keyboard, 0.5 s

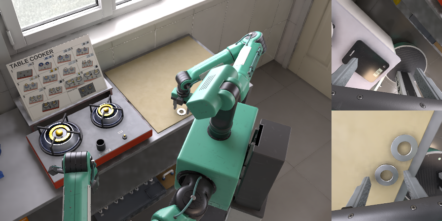R 127 1391 1240, 0 100 0, 90 0 -44, 64. L -233 1105 576, 0 100 0, 36 0 93, 110. Base. Camera 1428, 2 75 66, 100 -3 0

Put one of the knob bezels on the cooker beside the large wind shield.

R> f12
